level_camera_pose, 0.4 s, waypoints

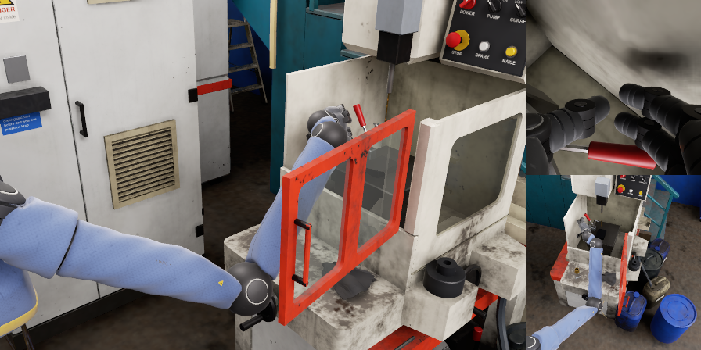R 263 603 1561, 38 34 86, -36 -80 48, 6, tips 0 -15 177, 15 15 178, -15 12 178. Camera 1756, 0 45 89, 100 -1 0
R566651640538534586464420548006t500500500i500500500m500500500

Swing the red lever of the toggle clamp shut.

R572649644541535584470418549000t500506500i500494500m500495500
